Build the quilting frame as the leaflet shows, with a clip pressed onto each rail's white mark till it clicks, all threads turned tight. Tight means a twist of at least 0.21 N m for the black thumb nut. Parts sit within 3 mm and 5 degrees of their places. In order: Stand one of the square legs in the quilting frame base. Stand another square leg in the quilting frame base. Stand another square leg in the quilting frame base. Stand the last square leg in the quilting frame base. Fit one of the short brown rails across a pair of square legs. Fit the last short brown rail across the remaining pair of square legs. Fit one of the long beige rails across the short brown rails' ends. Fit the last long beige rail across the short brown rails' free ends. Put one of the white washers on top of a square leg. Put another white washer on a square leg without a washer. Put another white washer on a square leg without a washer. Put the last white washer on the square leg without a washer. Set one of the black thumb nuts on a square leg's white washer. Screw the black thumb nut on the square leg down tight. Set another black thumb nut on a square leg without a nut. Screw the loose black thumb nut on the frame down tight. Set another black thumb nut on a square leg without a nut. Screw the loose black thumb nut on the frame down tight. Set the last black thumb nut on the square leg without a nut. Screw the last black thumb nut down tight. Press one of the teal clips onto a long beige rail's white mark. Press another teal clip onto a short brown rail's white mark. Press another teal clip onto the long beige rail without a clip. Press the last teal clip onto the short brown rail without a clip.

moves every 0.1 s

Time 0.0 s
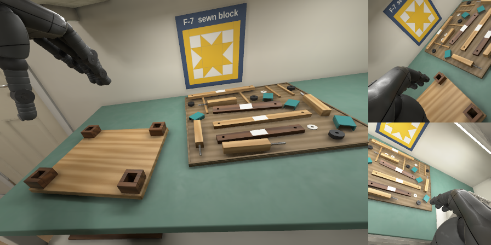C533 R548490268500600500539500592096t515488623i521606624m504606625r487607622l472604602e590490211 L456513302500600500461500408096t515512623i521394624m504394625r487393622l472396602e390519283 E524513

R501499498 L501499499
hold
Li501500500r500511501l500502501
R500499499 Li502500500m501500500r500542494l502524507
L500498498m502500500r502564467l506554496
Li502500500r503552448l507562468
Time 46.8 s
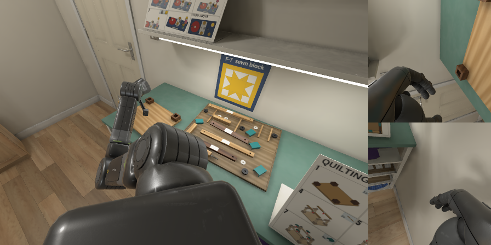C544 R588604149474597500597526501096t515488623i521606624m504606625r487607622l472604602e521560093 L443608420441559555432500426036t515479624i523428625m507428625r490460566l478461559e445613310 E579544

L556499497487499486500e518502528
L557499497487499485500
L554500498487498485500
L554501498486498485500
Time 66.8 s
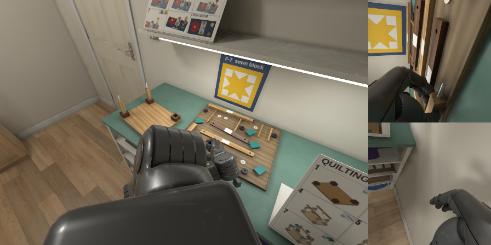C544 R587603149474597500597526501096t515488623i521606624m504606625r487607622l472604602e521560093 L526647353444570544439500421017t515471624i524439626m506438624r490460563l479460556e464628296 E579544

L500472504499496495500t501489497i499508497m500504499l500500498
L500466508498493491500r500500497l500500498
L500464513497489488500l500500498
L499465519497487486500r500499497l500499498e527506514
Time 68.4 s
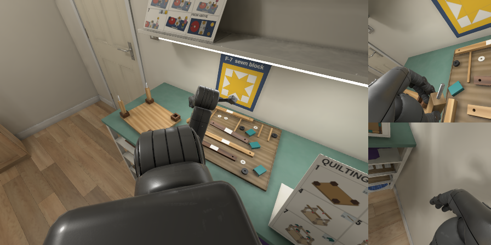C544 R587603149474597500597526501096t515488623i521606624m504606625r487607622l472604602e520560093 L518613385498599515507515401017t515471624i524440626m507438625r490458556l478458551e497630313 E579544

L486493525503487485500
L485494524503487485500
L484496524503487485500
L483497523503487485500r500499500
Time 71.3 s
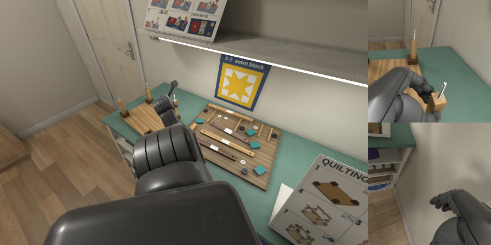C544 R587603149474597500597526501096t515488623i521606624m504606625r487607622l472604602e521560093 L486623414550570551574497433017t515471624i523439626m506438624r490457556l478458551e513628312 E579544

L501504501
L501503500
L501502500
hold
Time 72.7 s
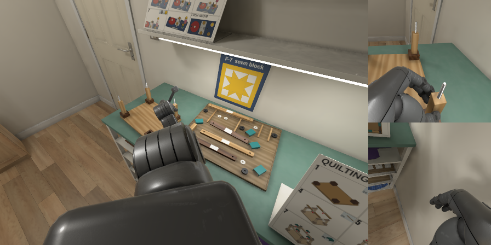C544 R587603149474597500597526501096t515488623i521606624m504606625r487607622l472604602e521560093 L486629414549570552574497433017t515471624i524439626m507438625r490457556l478458551e513629309 E579544

Lt501484496i499510497
Lt500492498i499505499m500503499
Lt499500500i499500500m501500500
Lt500501500i499499500m501499500
Lt500502500i500498500m500498500
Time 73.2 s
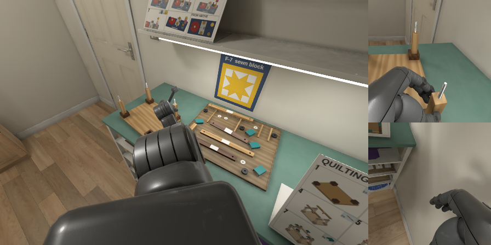C544 R587603149474597500597526501096t515488623i521606624m504606625r487607622l472604602e521560093 L486630414549570552574497433020t515473625i523439626m507437625r490457556l478458551e513629309 E579544

Lt500502500i500498500m500497500
Lt500502500i500497500m500497500
Lt500507500i500490499m500493500r500501502l501502502
Lt500505500r500502506l500501502
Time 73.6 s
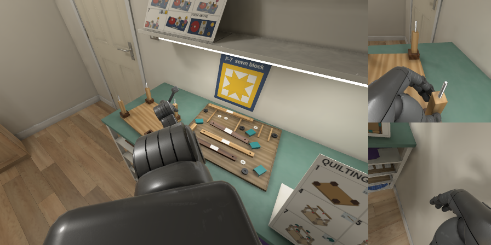C544 R587603149474597500597526501096t515488623i521606624m504606625r487607622l472604602e521560093 L486630414549570551574497433027t515476624i523434626m507433625r490457557l478459551e513629309 E579544

Lt500503500r500501505l501502506
Li500498500m499498501r500501503l500500504
L501494500r500500502l500501502
L501485500r500500502l500500502
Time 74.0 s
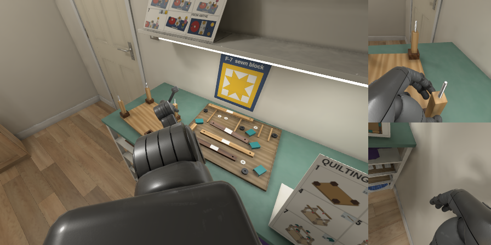C544 R587603149474597500597526501096t515488623i521606624m504606625r487607622l472604602e521560093 L486629414549570551574497433036t515479624i523428625m506429626r490459562l478460556e513629309 E579544

L501477501r500500502
L501475501r500500502
L501474500r500500502l501500502e495496513
L501471500
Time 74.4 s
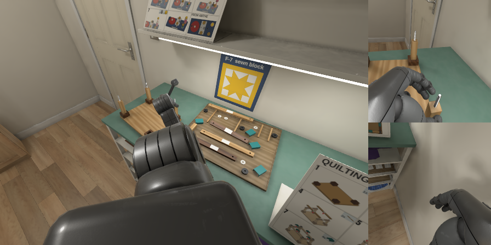C544 R587603149474597500597526501096t515488623i521606624m504606625r487607622l472604602e521560093 L486620414549570552574497433035t515479624i523428625m506428626r490459564l478460558e513627313 E579544

L501470500500503502500
L502471500501507506500r500501501
L503475499502512510500l500501500
L504479498502514512500
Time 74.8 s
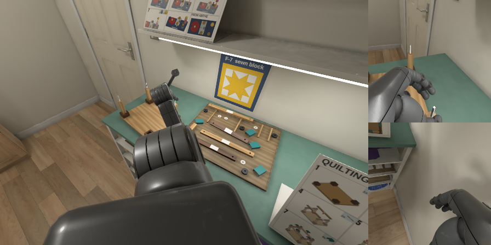C544 R587603149474597500597526501096t515488623i521606624m504606625r487607622l472604602e521560093 L487609413548573548568503427035t515479624i523428625m506428626r490460566l479461559e508626319 E579544

L505483496502516512500
L507486494502516513500
L508488492502516512500
L509490492503517512500
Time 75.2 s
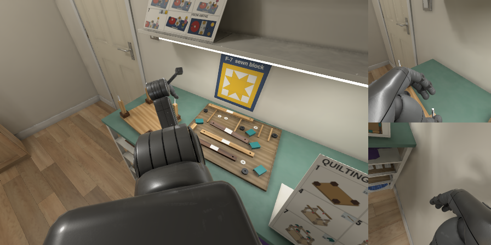C544 R587603149474597500597525501096t515488623i521606624m504606625r487607622l472604602e521560093 L489603411544580540549516414035t515479624i523428625m506428626r490460566l479461559e499626321 E579544

L510492491504517512500
L510493490504517512500
L510495490504516511500
L510497490505516511500
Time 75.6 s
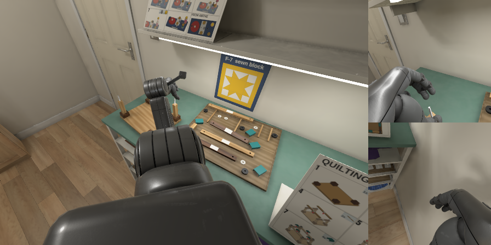C544 R587603149474597500597526501096t515488623i521606624m504606625r487607622l472604602e521560093 L492601406539585535524527407035t515479624i523428625m506428626r490460566l479461559e492627320 E579544

L511499490506517511500
L511500489506517510500
L510501489506517510500
L510503490506517510500
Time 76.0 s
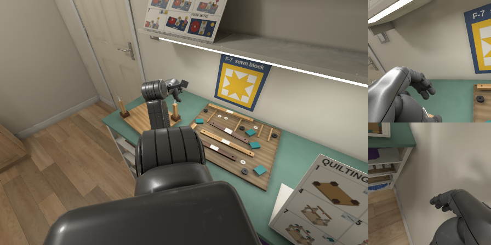C544 R587603149474597500597526501096t515488623i521606624m504606625r487607622l472604602e521560093 L496601402534588534497537407035t515479624i523428625m506428626r490460566l479461559e486628316 E579544

L509505490507517509500
L509506490507517509500
L509507491507517508500
L509508491507518508500
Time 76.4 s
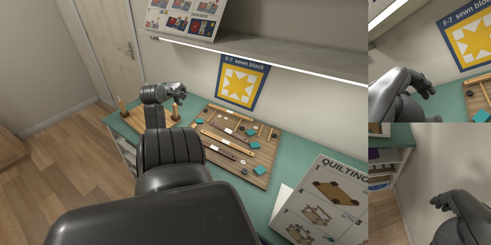C544 R587603149474597500597526501096t515488623i521606624m504606625r487607622l472604602e521560093 L499603398531589535470544415035t515479624i523428625m506428626r490460566l479461559e480629311 E579544

L508509492507518508500
L507510492508518508500
L507511493508517507500
L507512493508517507500
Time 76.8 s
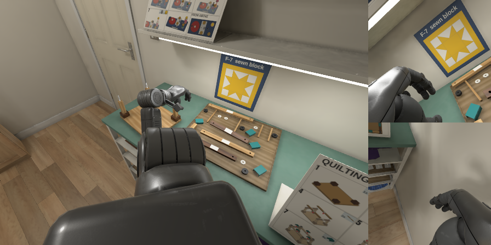C544 R587603149474597500597526501096t515488623i521606624m504606625r487607622l472604602e521560093 L502607394530588537446548431035t515479624i523428625m506428626r490460566l479461559e474629306 E579544

L507512493508518507500
L506513494508518507500e491499494
L505513495508518506500
L505513495508517506500
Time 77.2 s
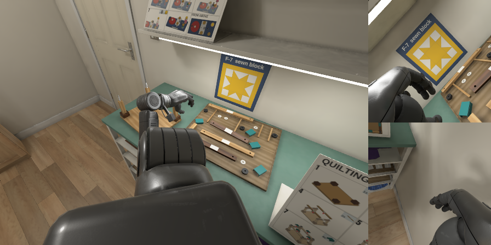C544 R587603149474597500597526501096t515488623i521606624m504606625r487607622l472604602e521560093 L504612392531586539427548452035t515479624i523428625m506428626r490460566l479461559e470629304 E579544

L504514495509517507500
L504514495509518507500
L504514496509518506500
L504515497509517506500
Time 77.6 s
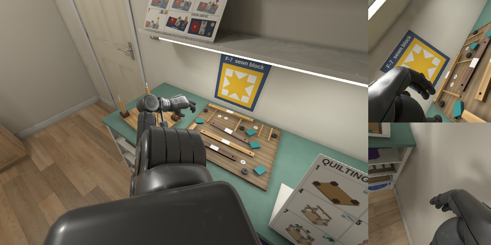C544 R587603149474597500597526501096t515488623i521606624m504606625r487607622l472604602e521560093 L505617390533584542415546475035t515479624i523428625m506428626r490460566l479461559e466627303 E579544

L503516497509517506500
L503515497509517505500
L502515497510518505500e496498504
L502516498511518505500
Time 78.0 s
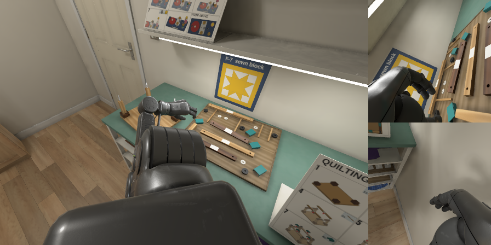C544 R587603149474597500597526501096t515488623i521606624m504606625r487607622l472604602e521560093 L506623389538581545409541502035t515479624i523428625m506428626r490460566l479461559e463626303 E579544

L502516499511517505500
L502517499511516504500
L501518498511516504500
L501518498512517504500
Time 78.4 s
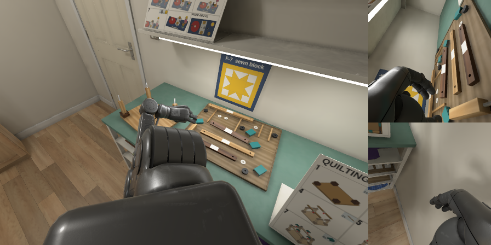C544 R587603149475597500597525501096t515488623i521606624m504606625r487607622l472604602e521560093 L507631388545576548411532533035t515479624i523428625m506428626r490460566l479461559e462625305 E579544

L501518499512517504500
L501519500512516504500
L501516500510512503500
hold
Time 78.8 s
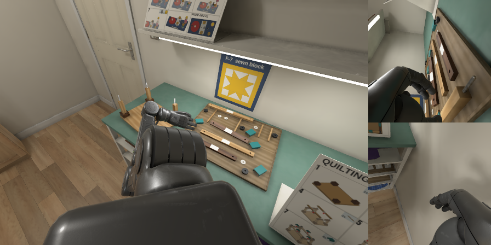C544 R587603149475597500597525501096t515488623i521606624m504606625r487607622l472604602e521560093 L507638388552570550419520556035t515479624i523428625m506428626r490460566l479461559e461624307 E579544

L501502500501502501500
hold
L500500500500500500500
hold
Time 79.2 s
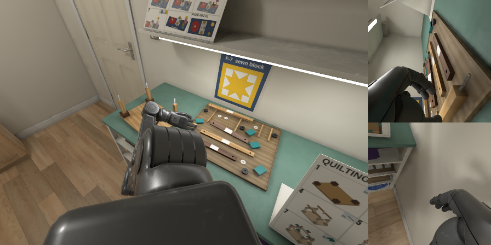C544 R587603149474597500597526501096t515488623i521606624m504606625r487607622l472604602e521560093 L507639388552570549420519557035t515479624i523428625m506428626r490460566l479461559e461624307 E579544

L501499500
L502500500
L503503499
L504506498
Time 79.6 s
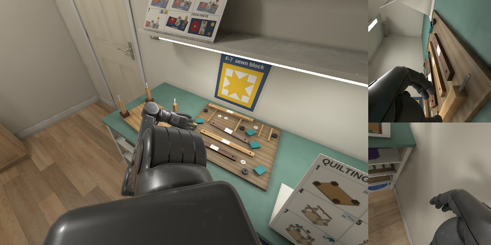C544 R587603149474597500597526501096t515488623i521606624m504606625r487607622l472604602e521560093 L507639387552569550420519557035t515479624i523428625m506428626r490460566l479461559e461624307 E579544

L504508497
L503508498
L502511499
L501513500
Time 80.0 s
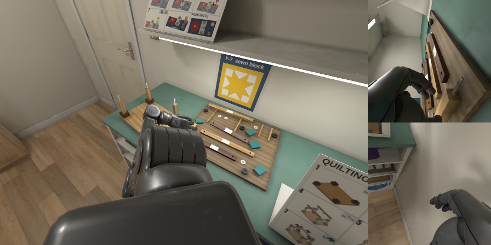C544 R587603149474597500597526501096t515488623i521606624m504606625r487607622l472604602e521560093 L508643386552569550420519557035t515479624i523428625m506428626r490460566l479461559e462625305 E579544

L501512500
L501509501
L501505501
hold
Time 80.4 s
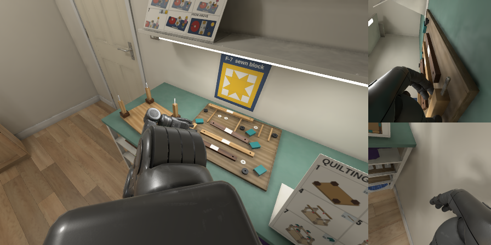C544 R587603149474597500597526501096t515488623i521606624m504606625r487607622l472604602e521560093 L508647387552569550420519557035t515479624i523428625m506428626r490460566l479461559e462625305 E579544

L501500500
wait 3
Lt500497500i500503500m500504500
Lt500494500i500505500m500506500
Li500505500m500506500
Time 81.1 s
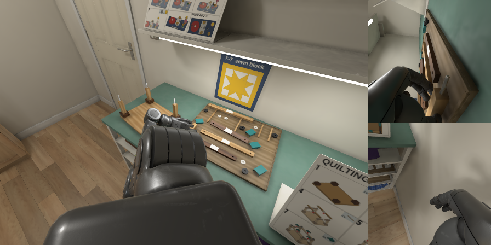C544 R587603149474597500597526501096t515488623i521606624m504606625r487607622l472604602e521560093 L508647386552569550420519557028t515475625i523431625m506433626r490460566l479461559e462625305 E579544

Lt500495500i500505500m500506500
Lt500495500i500505500m500506500
Lt500495500i500505500m500506500
Lt500500499i500505500m500501499
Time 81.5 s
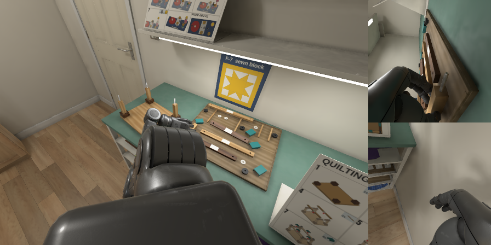C544 R587603149474597500597526501096t515488623i521606624m504606625r487607622l472604602e521560093 L508647386552569550420519557020t515472625i523437626m506437627r490460566l479461559e462625305 E579544

Li500505500
Li500506500
Lt501492499i500502499m500505499
Lt502485497i499503498m500507498r500500497l501499498
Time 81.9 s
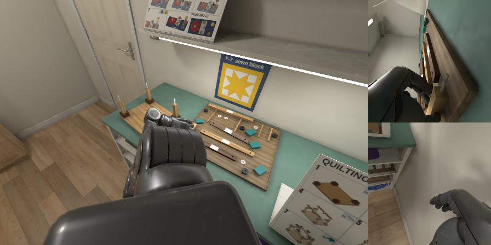C544 R587603149474597500597526501096t515488623i521606624m504606625r487607622l472604602e521560093 L508647386552569550420519557019t515473624i524440626m506438625r490460566l479461559e462625305 E579544

Lt502480495i499505497m500509497
L501498500t502482495i499507497r500500497l501500497
L501492500r500500497l501500497
L500485500499500500500
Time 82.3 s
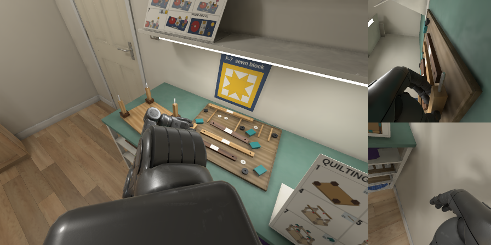C544 R587603149474597500597526501096t515488623i521606624m504606625r487607622l472604602e521560093 L508645386552569550420519557017t515471624i524439625m506438626r490460562l479461556e462625305 E579544

L500478501496498499500m499509496r500500497l500500498
L500474501491496498500r500500497l500500498
L499471501487493497500
L496471501485491497500r500499497l500499498e498496507
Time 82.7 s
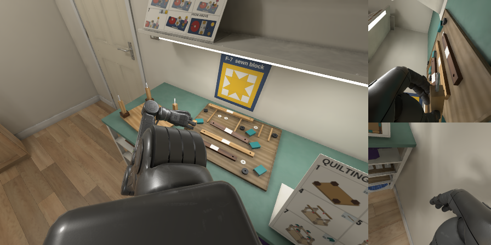C544 R587603149474597500597526501096t515488623i521606624m504606625r487607622l472604602e521560093 L508636386551573545418527550016t515470624i524439625m506440625r490460559l479461554e460624307 E579544

L493472500484490497500
L491473501484490497500
L488476500483490497500r500499499l500499499
L486477500483489497500
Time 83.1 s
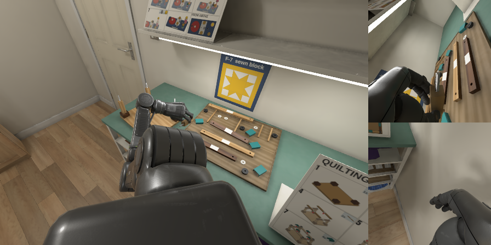C544 R587603149474597500597526501096t515488623i521606624m504606625r487607622l472604602e521560093 L503625386549581532413541528016t515470624i524439625m506440625r490459557l478459552e458622310 E579544

L484479500484489496500
L482481500484490497500t500485495r499499499l500499499
L481483499484490497500
L479485499484490498500
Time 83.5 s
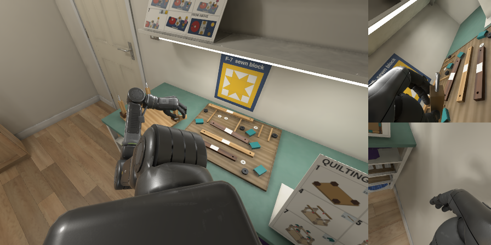C544 R588603149474597500597526501096t515488623i521606624m504606625r487607622l472604602e521560093 L495618385548585521413548504016t515470624i524439625m506440625r490458556l478458551e454619311 E579544

L477487499483489498500
L477488499483489498500
L477490499483490499500
L477492499484490499500
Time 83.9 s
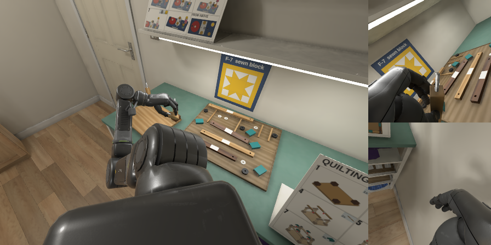C544 R588603149474597500597526501096t515488623i521606624m504606625r487607622l472604602e521560093 L486614384548587507415548480016t515470624i524439625m506440625r490458556l478458551e449615311 E579544

L476494500484490500500
L476496499483490500500
L477498499483490501500
L478499499483489501500
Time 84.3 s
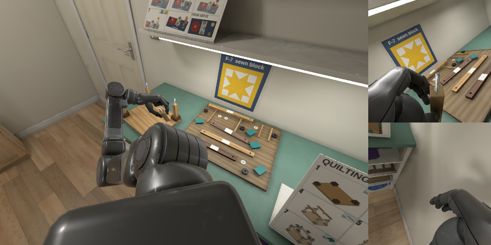C544 R588603149474597500597526501096t515488623i521606624m504606625r487607622l472604602e521560093 L476613384548588493419541458016t515470624i524439625m506440625r490458556l478458551e444611311 E579544

L478501499483489500500
L478502499483490500500
L479504499484490500500
L479504500484490500500
